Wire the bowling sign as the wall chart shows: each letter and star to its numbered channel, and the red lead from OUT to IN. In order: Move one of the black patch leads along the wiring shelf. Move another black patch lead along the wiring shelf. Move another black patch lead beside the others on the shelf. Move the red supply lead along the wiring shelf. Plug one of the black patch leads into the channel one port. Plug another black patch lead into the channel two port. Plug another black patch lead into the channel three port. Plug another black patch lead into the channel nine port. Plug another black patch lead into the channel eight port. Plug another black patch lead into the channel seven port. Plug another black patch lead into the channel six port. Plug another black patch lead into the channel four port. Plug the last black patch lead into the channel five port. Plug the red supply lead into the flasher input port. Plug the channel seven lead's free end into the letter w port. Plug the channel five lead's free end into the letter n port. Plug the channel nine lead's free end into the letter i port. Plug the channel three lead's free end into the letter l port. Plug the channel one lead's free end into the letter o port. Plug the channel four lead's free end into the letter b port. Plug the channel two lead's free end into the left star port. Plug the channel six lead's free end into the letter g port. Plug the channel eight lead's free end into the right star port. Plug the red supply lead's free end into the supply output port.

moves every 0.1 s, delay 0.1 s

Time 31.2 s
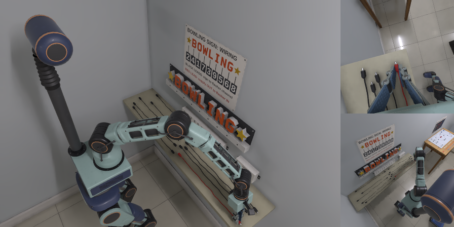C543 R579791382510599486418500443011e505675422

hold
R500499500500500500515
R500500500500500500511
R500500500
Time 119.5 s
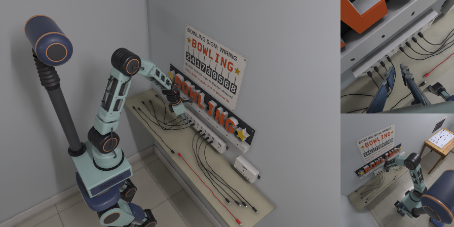C543 R520759512536593506514501401022e454631465

R477508475499533501500
R477512475499533501500
R478516476499532500500
R479520478500532500500
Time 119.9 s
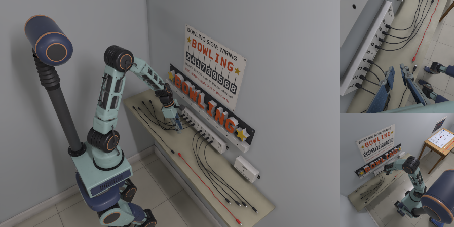C543 R510764501534593488465501406022e446630471

R481522481500532500500
R483524482500532500500
R486524485500528500500
R489523489500522501500
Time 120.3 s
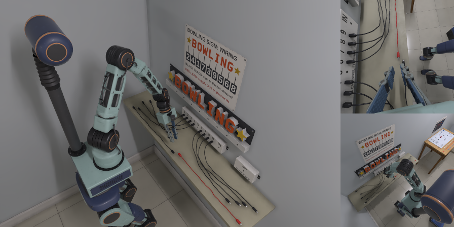C543 R502774492525593474426501433022e445635480

R493521493500513501500
R496519496
R498512498
hold
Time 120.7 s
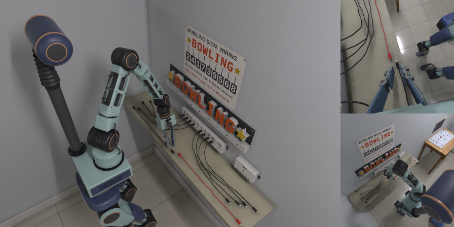C543 R499783489520594471416501446022e449641488

hold
R501506500500501500500
R502512499500503500500
R503515498
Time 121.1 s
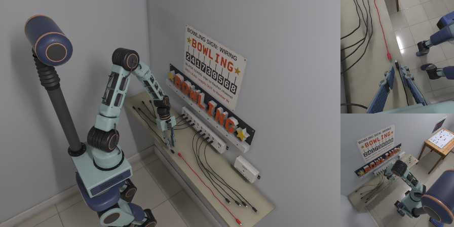C543 R499785489519594470415501447022e449642488

R502515498
R501514497e508509506
R502511496
R502506496
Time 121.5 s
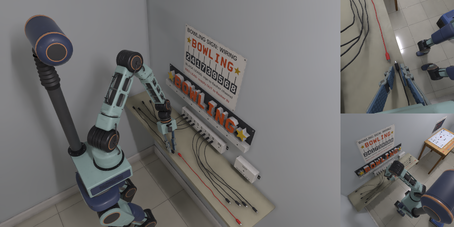C543 R501791488519594470415501448022e453647493

hold
hold
R500500499500500500490
R500500500500500500490
